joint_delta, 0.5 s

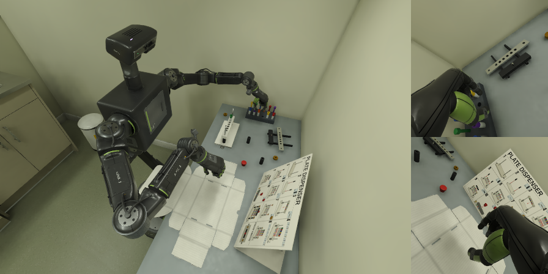R joints 77 48 -79 132 51 -80 64, 414 -104 173, 0 0 -100, 94 33 0, 28, tips 15 17 124, 15 76 125, 6 43 74, -10 40 66, -21 39 59. L joints 36 63 -24 87 57 -67 14, 541 474 138, 1 1 -100, -100 -10 -2, 14, tips 15 -26 124, 15 -68 126, 6 -43 74, -10 -41 66, -21 -39 60. Torso joints 425. Base. Camera 525 -574 897, -22 66 -72, 95 32 1

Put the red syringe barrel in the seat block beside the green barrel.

R500500500501500500500499t500499500i500501500m500500500r500500500l500500499 L640366447280316480611501t500500500i500500500m500500500l500500500 B500500500
